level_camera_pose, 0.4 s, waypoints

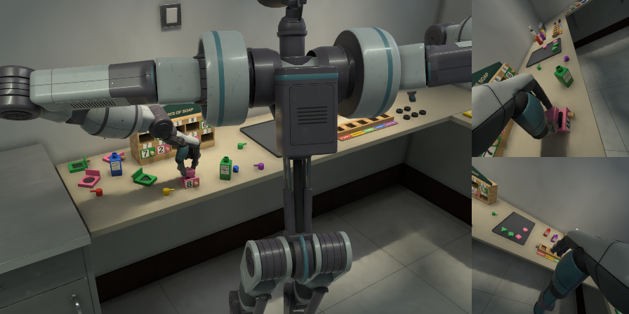R 601 571 1522, 0 100 -1, -40 1 92, 119, tips 21 -14 152, 30 130 154, 6 130 155. L -154 831 1380, 0 100 0, -58 0 -81, 16, tips 21 -33 153, 23 -83 155, 9 -55 79. Camera 897, 1 49 87, 100 -2 0
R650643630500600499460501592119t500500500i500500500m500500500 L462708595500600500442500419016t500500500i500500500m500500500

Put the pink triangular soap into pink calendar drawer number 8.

R650643630500600499461501592119 L461710595500600500442500419000t502483495i503516495
